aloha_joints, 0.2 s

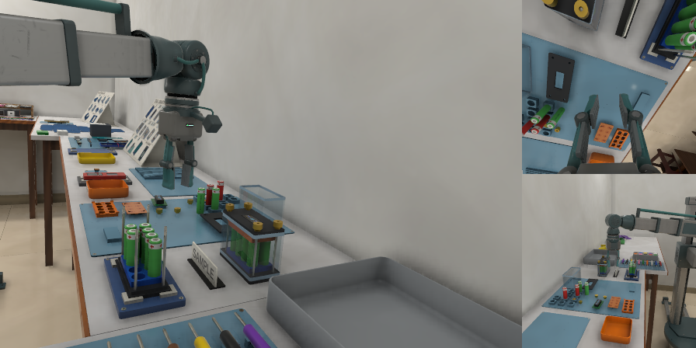R joints 62 96 110 110 0 -97 -82, 368 -595 925, -1 0 -100, -35 94 1, 32. Torso joints 586. Base. Camera -307 -379 1086, 84 -50 -19, -50 -86 9
[1.078, 1.684, 0.110, 0.110, -0.004, -1.689, -1.434, 0.33, 0.586, 0.000, 0.000, 0.000]

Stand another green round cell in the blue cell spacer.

[1.042, 1.660, 0.139, 0.139, 0.001, -1.657, -1.545, 0.33, 0.586, 0.000, 0.000, 0.000]
